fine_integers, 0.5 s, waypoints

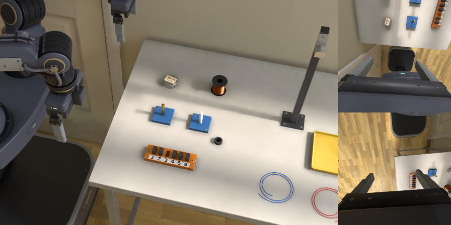R 390 -216 296, 0 0 -100, 0 100 0, 110. L 420 149 282, 0 0 -100, 0 -100 0, 110. Camera 782 -870 1268, -14 59 -79, 97 24 1
38954,-21598,29576,-5,-31405,-9,11000,41983,14928,28186,-31414,7,16,11000

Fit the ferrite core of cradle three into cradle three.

41480,-20014,27932,646,-31712,-253,7000,41953,14968,28171,-31414,7,16,11000
